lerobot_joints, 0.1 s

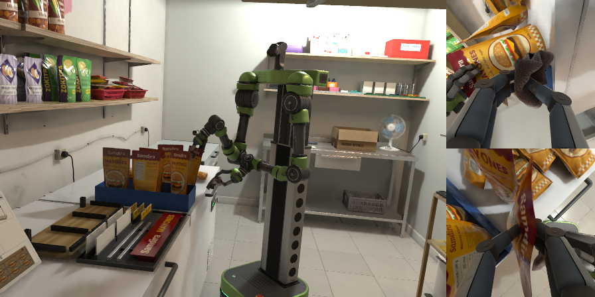R joints -23 5 133 -28 -99 170, 470 -175 1080, 7 -42 -91, -99 -17 0, 0, tips 0 -5 146, 12 7 149, -12 8 149. L joints -79 -13 109 -49 -91 42, 351 -101 952, 94 -31 -14, 4 51 -86, 0, tips 0 11 145, 12 -7 147, -12 -5 147. Torso joints 680. Base. Camera 1457 1576 1477, -55 -82 -17, -83 55 6
{"right_j1.pos": -22.9, "right_j2.pos": 5.4, "right_j3.pos": 133.0, "right_j4.pos": -28.0, "right_j5.pos": -98.8, "right_j6.pos": 169.6, "right_grip.pos": 0, "right_thumb_x.pos": 0.0, "right_thumb_y.pos": -5.2, "right_thumb_z.pos": 146.0, "right_index_x.pos": 11.5, "right_index_y.pos": 7.5, "right_index_z.pos": 148.5, "right_middle_x.pos": -11.5, "right_middle_y.pos": 7.8, "right_middle_z.pos": 148.7, "left_j1.pos": -79.0, "left_j2.pos": -13.3, "left_j3.pos": 108.8, "left_j4.pos": -48.7, "left_j5.pos": -90.9, "left_j6.pos": 42.3, "left_grip.pos": 0, "left_thumb_x.pos": 0.0, "left_thumb_y.pos": 11.3, "left_thumb_z.pos": 145.0, "left_index_x.pos": 11.5, "left_index_y.pos": -7.0, "left_index_z.pos": 147.2, "left_middle_x.pos": -11.5, "left_middle_y.pos": -5.3, "left_middle_z.pos": 146.9, "t1.pos": 680.4, "forward.pos": 0.0, "left.pos": 0.0, "turn_left.pos": 0.0}

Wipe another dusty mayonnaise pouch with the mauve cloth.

{"right_j1.pos": -23.0, "right_j2.pos": 5.6, "right_j3.pos": 133.2, "right_j4.pos": -28.1, "right_j5.pos": -99.2, "right_j6.pos": 169.5, "right_grip.pos": 0, "right_thumb_x.pos": 0.0, "right_thumb_y.pos": 17.7, "right_thumb_z.pos": 133.1, "right_index_x.pos": 11.5, "right_index_y.pos": -12.7, "right_index_z.pos": 138.0, "right_middle_x.pos": -11.5, "right_middle_y.pos": -12.4, "right_middle_z.pos": 138.2, "left_j1.pos": -79.1, "left_j2.pos": -13.3, "left_j3.pos": 108.8, "left_j4.pos": -48.8, "left_j5.pos": -91.0, "left_j6.pos": 42.3, "left_grip.pos": 0, "left_thumb_x.pos": 0.0, "left_thumb_y.pos": -10.3, "left_thumb_z.pos": 133.8, "left_index_x.pos": 11.5, "left_index_y.pos": 13.2, "left_index_z.pos": 136.9, "left_middle_x.pos": -11.5, "left_middle_y.pos": 12.9, "left_middle_z.pos": 138.1, "t1.pos": 680.7, "forward.pos": 0.0, "left.pos": 0.0, "turn_left.pos": 0.0}
